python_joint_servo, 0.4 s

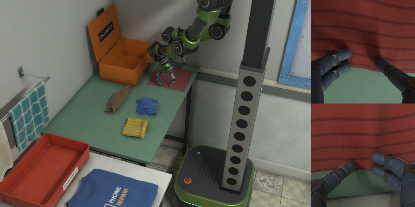R joints 9 1 76 -8 -113 -9, 385 -292 22, 5 -4 -100, 100 0 5, 25, tips 0 -21 145, 12 21 146, -12 21 146. L joints -39 24 43 23 -99 36, 393 -83 19, 1 0 -100, -100 0 -1, 36, tips 0 27 145, 12 -26 146, -12 -26 146. Torso joints 799. Base. Camera -241 1843 1401, 27 -75 -60, -94 -35 1
right.servo_j([0.164, 0.014, 1.320, -0.145, -1.964, -0.164])
right.gripper.move(0.025)
right.move_thumb(0.000, -0.021, 0.145)
right.move_index(0.012, 0.021, 0.146)
right.move_middle(-0.012, 0.021, 0.146)
left.servo_j([-0.676, 0.412, 0.758, 0.409, -1.723, 0.621])
left.gripper.move(0.036)
left.move_thumb(0.000, 0.027, 0.145)
left.move_index(0.012, -0.026, 0.146)
left.move_middle(-0.012, -0.026, 0.146)
torso.move(0.799)
base.move(0.000, 0.000, 0.000)

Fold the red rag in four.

right.servo_j([0.167, 0.013, 1.304, -0.144, -1.945, -0.164])
right.gripper.move(0.027)
right.move_thumb(0.000, -0.023, 0.145)
right.move_index(0.012, 0.022, 0.147)
right.move_middle(-0.012, 0.022, 0.147)
left.servo_j([-0.677, 0.422, 0.730, 0.408, -1.708, 0.615])
left.gripper.move(0.038)
left.move_thumb(0.000, 0.028, 0.146)
left.move_middle(-0.012, -0.027, 0.146)
